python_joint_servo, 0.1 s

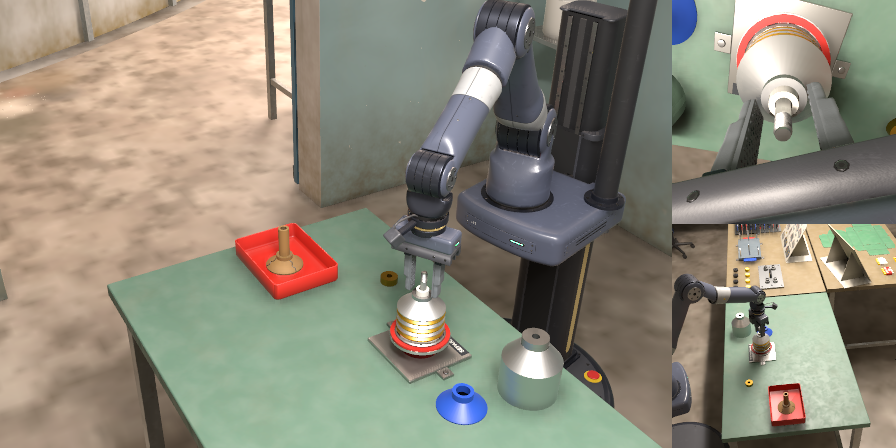R joints -16 44 69 0 67 0, 570 149 146, 0 0 -100, 27 -96 0, 39. Torso joints 471. Camera 1508 890 990, -60 -61 -52, -72 70 0
arm.servo_j([-0.282, 0.769, 1.203, 0.002, 1.167, 0.004])
arm.gripper.move(0.039)
torso.move(0.471)

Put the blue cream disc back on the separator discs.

arm.servo_j([-0.285, 0.736, 1.167, 0.001, 1.236, 0.007])
arm.gripper.move(0.052)
